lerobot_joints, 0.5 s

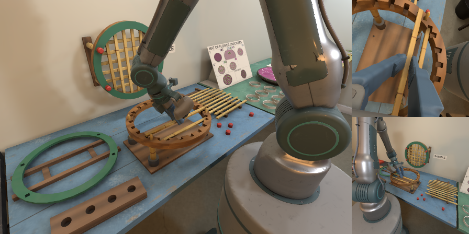R joints -34 21 127 -32 54 -39, 381 111 140, 2 -50 -87, -99 -12 5, 12. Torso joints 160. Base. Camera -91 427 516, 71 -45 -54, -53 -85 0
{"j1.pos": -34.3, "j2.pos": 20.9, "j3.pos": 126.8, "j4.pos": -31.9, "j5.pos": 53.7, "j6.pos": -39.4, "grip.pos": 13, "t1.pos": 160.4, "forward.pos": 0.0, "left.pos": 0.0, "turn_left.pos": 0.0}

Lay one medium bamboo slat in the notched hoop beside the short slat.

{"j1.pos": -34.3, "j2.pos": 22.9, "j3.pos": 127.1, "j4.pos": -32.8, "j5.pos": 51.8, "j6.pos": -37.9, "grip.pos": 0, "t1.pos": 160.4, "forward.pos": 0.1, "left.pos": -0.1, "turn_left.pos": 0.0}
